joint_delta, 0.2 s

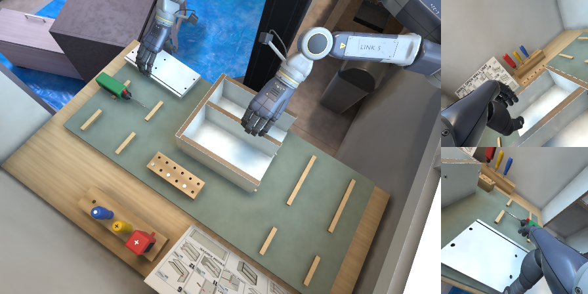R joints 97 62 -131 117 7 -43 67, 386 -258 77, 10 8 -99, 99 -11 9, 96, tips 15 -27 114, 21 121 114, 4 122 116, -12 123 111, -29 118 91. L joints 51 84 -101 117 35 -62 71, 494 142 228, 17 -3 -99, -97 17 -17, 33, tips 15 -23 124, 21 -71 125, 4 -71 126, -12 -72 121, -28 -74 109. Torso joints 682. Base. Camera 830 186 840, -34 -12 -93, -51 86 7

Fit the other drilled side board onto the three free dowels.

R507477482472473518503500t501498499i500500500m500500500r500500500l500501499 L500500500500500500500501t500500500i500500500m500500499r500500500l500500500 B500500500
